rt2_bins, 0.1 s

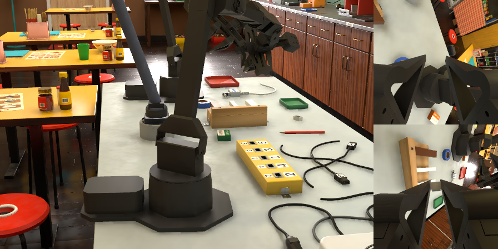R 258 40 989, -21 71 -67, -17 65 74, 15. L 169 321 1009, -76 -31 -57, -65 35 68, 32. Camera 49 -1425 1270, 2 96 -29, 100 -3 -1

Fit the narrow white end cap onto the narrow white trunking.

0 128 136 124 119 141 113 235 128 128 128 128 128 128 131
